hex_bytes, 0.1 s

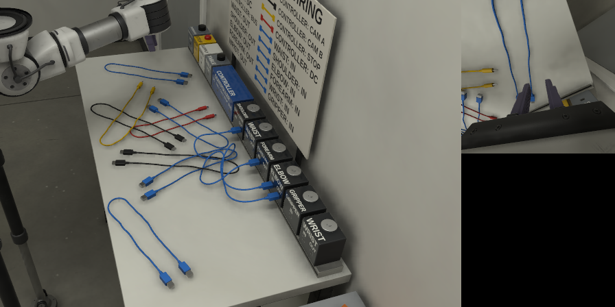R -218 808 1533, 20 98 -1, 4 0 100, 30. Base. Camera 1696, 4 64 77, 100 -6 0

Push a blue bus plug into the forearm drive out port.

7057A583981580086BBAB800800800
